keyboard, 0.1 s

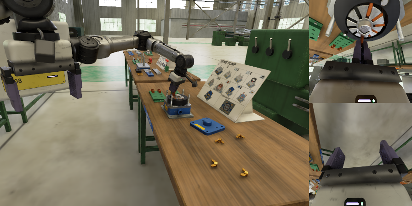R -203 125 349, 0 100 0, -72 0 -70, 94. L 111 308 1028, -27 93 26, -69 0 -72, 4. Camera 1256, 1 36 93, 100 -2 0

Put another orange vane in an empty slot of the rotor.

L> f2 x4
